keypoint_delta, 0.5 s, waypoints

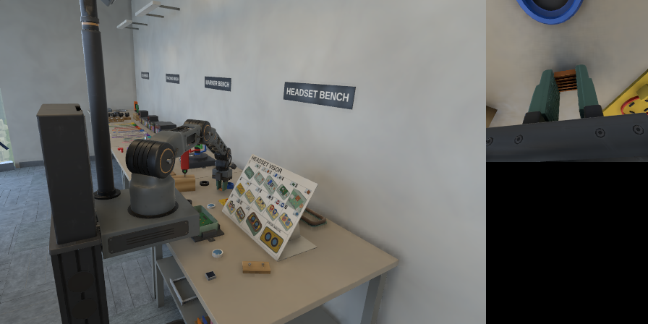R -85 581 1431, 0 100 0, 91 0 -42, 23. Base. Camera 610, 1 29 96, 100 -5 0

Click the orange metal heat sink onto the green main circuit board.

R500484500520499490479499509 B500500500
